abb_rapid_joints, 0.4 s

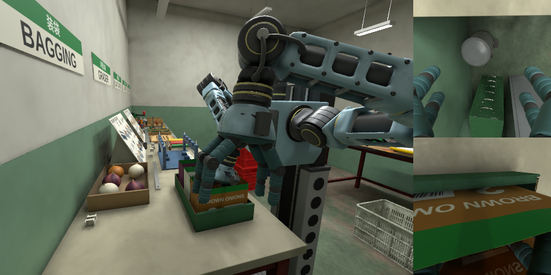R joints 122 -19 -117 92 102 -58 104, 373 144 847, 33 1 -94, 94 4 33, 50, tips 19 -33 131, 19 34 131, -19 33 131, -19 -32 131. L joints 144 80 -121 112 95 -101 29, 423 397 1021, 17 10 -98, -99 2 -17, 98, tips 19 57 131, 19 -57 131, -19 -57 131, -19 57 131. Torso joints 606. Base. Camera 552 638 1158, -31 -93 -19, -95 31 3
T_ROB_R: MoveAbsJ [121.6,-19.4,-117.2,92.5,101.9,-58.2,103.5], vmax, fine, tool0;
T_ROB_R: g_MoveTo 50.3;
T_ROB_R: Set_thumb [19.1,-33.0,130.8];
T_ROB_R: Set_index [18.6,33.5,130.9];
T_ROB_R: Set_middle [-18.6,33.2,130.9];
T_ROB_R: Set_ring [-18.6,-31.6,131.2];
T_ROB_L: MoveAbsJ [143.8,80.2,-121.4,112.5,95.5,-101.4,29.0], vmax, fine, tool0;
T_ROB_L: g_MoveTo 98.4;
T_ROB_L: Set_thumb [18.8,57.4,131.2];
T_ROB_L: Set_index [18.6,-57.2,131.0];
T_ROB_L: Set_middle [-18.6,-57.5,131.1];
T_ROB_L: Set_ring [-18.6,57.1,131.5];
Set_torso [606.2];
Set_base [0.0,0.0,0.0];

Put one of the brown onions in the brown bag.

T_ROB_R: MoveAbsJ [121.8,-19.5,-117.2,93.1,100.5,-58.0,104.6], vmax, fine, tool0;
T_ROB_R: g_MoveTo 35.4;
T_ROB_R: Set_thumb [18.6,-27.0,130.3];
T_ROB_R: Set_index [18.6,25.5,130.4];
T_ROB_R: Set_middle [-18.6,24.7,129.9];
T_ROB_R: Set_ring [-18.6,-23.1,130.2];
T_ROB_L: MoveAbsJ [143.9,80.1,-121.4,112.3,95.6,-101.5,29.0], vmax, fine, tool0;
T_ROB_L: g_MoveTo 98.1;
T_ROB_L: Set_thumb [18.8,56.9,131.0];
T_ROB_L: Set_index [18.6,-57.5,130.9];
T_ROB_L: Set_middle [-18.6,-57.5,131.0];
T_ROB_L: Set_ring [-18.6,57.8,131.3];
Set_torso [605.2];
